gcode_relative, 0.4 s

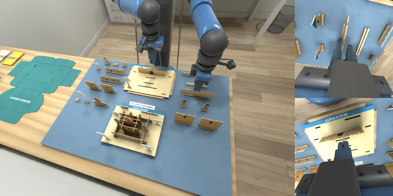R 376 72 950, 0 -1 -100, 8 100 -1, 1. L 461 298 911, 0 -1 -100, -100 0 0, 15. Base. Camera 858 225 1421, -48 -22 -85, -27 96 -9

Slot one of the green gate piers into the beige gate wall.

T1 G91 G1 X1.1 Y8.0 Z-1.7 A-0.1 B0.5 C3.5 S0.0
T2 G91 G1 X2.4 Y7.0 Z-5.7
